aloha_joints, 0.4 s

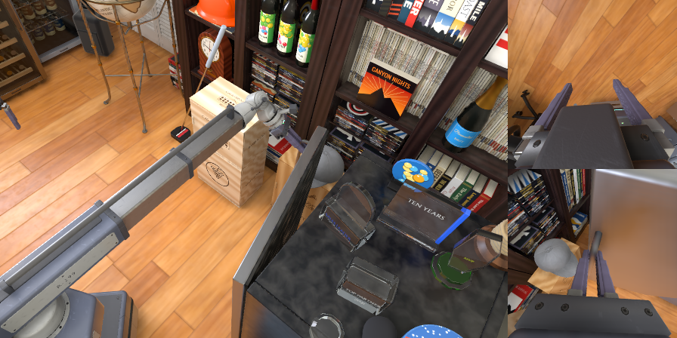R joints 45 214 204 -45 -73 -106, 565 -911 734, -27 -69 -67, -93 37 0, 12. L joints 0 155 187 0 -90 0, 793 168 657, 0 0 -100, 0 -100 0, 80. Torso joints 407. Camera -228 -603 1697, 59 -11 -80, -10 -99 6
[-0.001, 0.155, 0.187, -0.001, -1.571, 0.001, 1.00, 0.783, 0.214, 0.204, -0.789, -1.276, -1.848, 0.15, 0.407]

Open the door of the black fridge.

[0.001, 0.155, 0.187, -0.001, -1.571, -0.001, 1.00, 0.659, 0.189, 0.180, -0.797, -1.295, -1.829, 0.00, 0.406]
